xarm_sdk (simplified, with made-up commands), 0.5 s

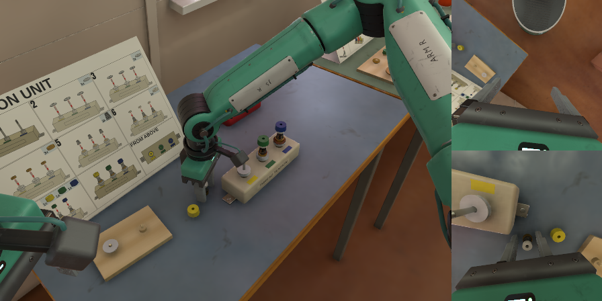R 517 -461 12, 0 0 -100, 11 99 0, 38. L 537 -40 306, 0 0 -100, 0 100 0, 110. Base. Camera 326 34 636, 20 -70 -69, -97 -24 -3
right.set_servo_cartesian([517.3, -461.3, 12.4, -180.0, 0.3, 173.6])
right.set_gripper_position(292)
left.set_servo_cartesian([536.8, -39.9, 306.5, 179.9, -0.1, -180.0])
left.set_gripper_position(850)
base.move(0.0, 0.0, 0.0)

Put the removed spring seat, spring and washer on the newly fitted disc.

right.set_servo_cartesian([518.3, -461.4, 12.2, -180.0, 0.3, 173.6])
right.set_gripper_position(84)
left.set_servo_cartesian([536.9, -40.1, 306.4, 179.9, -0.1, -180.0])
